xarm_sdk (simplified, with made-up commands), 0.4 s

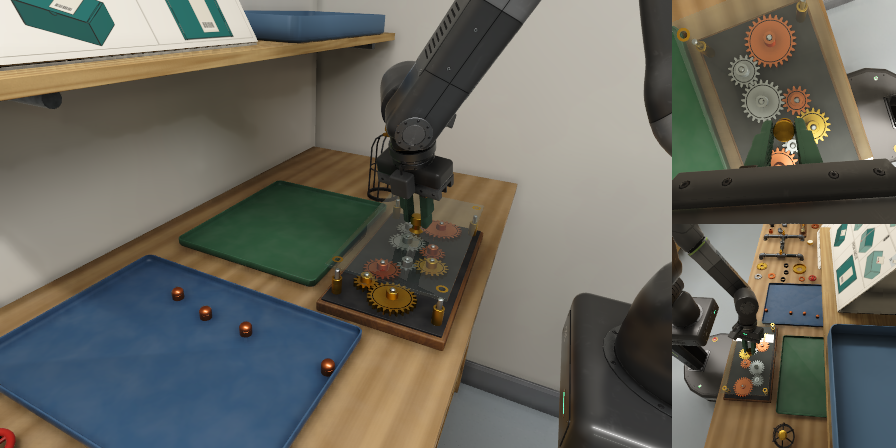R 421 -182 108, -8 -33 -94, -97 24 -1, 23. Camera 263 483 428, 38 -81 -45, -90 -44 4
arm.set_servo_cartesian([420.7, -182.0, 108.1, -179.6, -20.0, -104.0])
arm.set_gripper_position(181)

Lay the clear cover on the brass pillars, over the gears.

arm.set_servo_cartesian([420.0, -182.2, 93.6, -179.6, -20.1, -104.0])
arm.set_gripper_position(0)
